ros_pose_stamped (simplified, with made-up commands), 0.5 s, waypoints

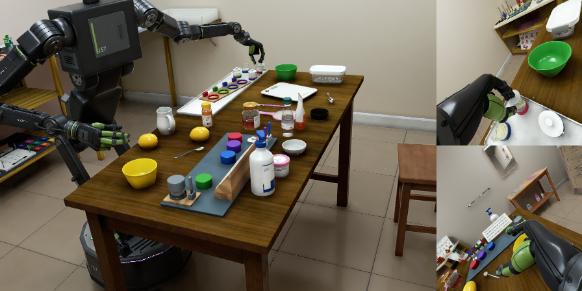R 377 -220 913, 41 87 -26, 90 -43 -1, 83, tips 15 -3 125, 24 95 127, 7 96 126, -10 40 66, -21 39 60. L 127 866 826, 7 3 -100, -39 -92 -6, 18, tips 14 -31 125, 24 -63 125, 7 -64 126, -10 -41 64, -21 -39 59. Base. Camera 1536 -994 1514, -61 65 -45, 75 65 -9
right_pose: {position: {x: 0.3766, y: -0.2200, z: 0.9135}, orientation: {x: -0.671, y: -0.423, z: -0.513, w: 0.329}}
right_gripper: {position: 0.0834}
right_thumb: {thumb_x: 0.0149, thumb_y: -0.0028, thumb_z: 0.1246}
right_index: {index_x: 0.0237, index_y: 0.0949, index_z: 0.1274}
right_middle: {middle_x: 0.0068, middle_y: 0.0963, middle_z: 0.1259}
right_ring: {ring_x: -0.0100, ring_y: 0.0401, ring_z: 0.0659}
right_little: {little_x: -0.0211, little_y: 0.0388, little_z: 0.0597}
left_pose: {position: {x: 0.1267, y: 0.8656, z: 0.8263}, orientation: {x: -0.979, y: 0.199, z: -0.031, w: 0.024}}
left_gripper: {position: 0.0182}
left_thumb: {thumb_x: 0.0144, thumb_y: -0.0305, thumb_z: 0.1245}
left_index: {index_x: 0.0238, index_y: -0.0635, index_z: 0.1254}
left_middle: {middle_x: 0.0066, middle_y: -0.0639, middle_z: 0.1256}
left_ring: {ring_x: -0.0103, ring_y: -0.0412, ring_z: 0.0645}
left_little: {little_x: -0.0214, little_y: -0.0390, little_z: 0.0591}
base: {forward: 0.0000, left: 0.0000, turn_left: 0.000}

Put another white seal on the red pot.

right_pose: {position: {x: 0.3767, y: -0.2199, z: 0.9135}, orientation: {x: -0.671, y: -0.422, z: -0.513, w: 0.329}}
right_gripper: {position: 0.0835}
right_thumb: {thumb_x: 0.0149, thumb_y: -0.0029, thumb_z: 0.1246}
right_index: {index_x: 0.0242, index_y: 0.0997, index_z: 0.1255}
right_middle: {middle_x: 0.0068, middle_y: 0.0962, middle_z: 0.1259}
right_ring: {ring_x: -0.0101, ring_y: 0.0401, ring_z: 0.0658}
right_little: {little_x: -0.0208, little_y: 0.0387, little_z: 0.0597}
left_pose: {position: {x: 0.1268, y: 0.8714, z: 0.8264}, orientation: {x: -0.979, y: 0.199, z: -0.031, w: 0.024}}
left_gripper: {position: 0.0208}
left_thumb: {thumb_x: 0.0141, thumb_y: -0.0304, thumb_z: 0.1246}
left_index: {index_x: 0.0238, index_y: -0.0653, index_z: 0.1257}
left_middle: {middle_x: 0.0065, middle_y: -0.0649, middle_z: 0.1258}
left_ring: {ring_x: -0.0104, ring_y: -0.0402, ring_z: 0.0655}
left_little: {little_x: -0.0211, little_y: -0.0387, little_z: 0.0597}
base: {forward: -0.0001, left: 0.0000, turn_left: 0.000}
